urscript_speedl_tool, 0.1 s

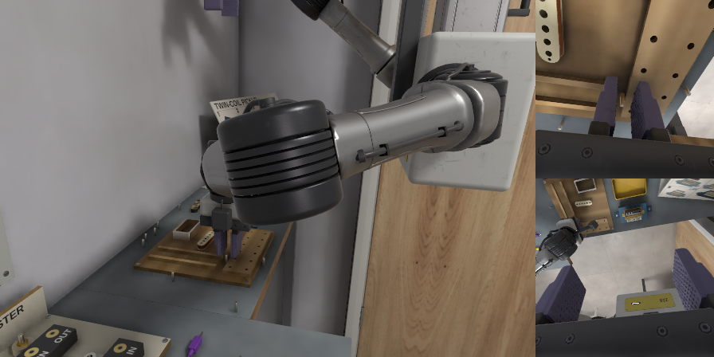R -101 -106 862, 0 100 0, 22 0 98, 94. L -66 346 627, 0 100 0, 97 0 -23, 18. Base. Camera 381, 1 31 95, 100 -3 0

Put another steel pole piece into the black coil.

speedl(in_tool([0.000, 0.000, 0.000, 0.00, 0.00, 0.00]), a=5) # right
rq_move(0) # right
speedl(in_tool([0.000, 0.000, 0.000, 0.00, 0.00, 0.00]), a=5) # left
rq_move(255) # left
set_base([0.000, 0.000, 0.00])
